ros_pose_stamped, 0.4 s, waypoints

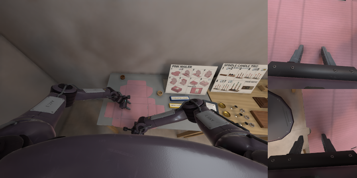R 277 -14 9, 34 0 -94, 94 0 34, 50. L 462 66 18, 0 -51 -86, -100 0 0, 49. Base. Camera 122 6 824, 56 3 -83, 5 -100 0
right_pose: {position: {x: 0.2772, y: -0.0142, z: 0.0086}, orientation: {x: 0.695, y: 0.697, z: 0.122, w: 0.124}}
right_gripper: {position: 0.0500}
left_pose: {position: {x: 0.4620, y: 0.0660, z: 0.0180}, orientation: {x: 0.682, y: -0.683, z: 0.186, w: 0.186}}
left_gripper: {position: 0.0494}
base: {forward: 0.0000, left: 0.0000, turn_left: 0.000}

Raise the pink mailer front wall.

right_pose: {position: {x: 0.2781, y: -0.0150, z: 0.0070}, orientation: {x: 0.695, y: 0.698, z: 0.123, w: 0.122}}
left_pose: {position: {x: 0.4616, y: 0.0683, z: 0.0085}, orientation: {x: 0.683, y: -0.684, z: 0.182, w: 0.180}}
base: {forward: 0.0002, left: 0.0000, turn_left: 0.000}
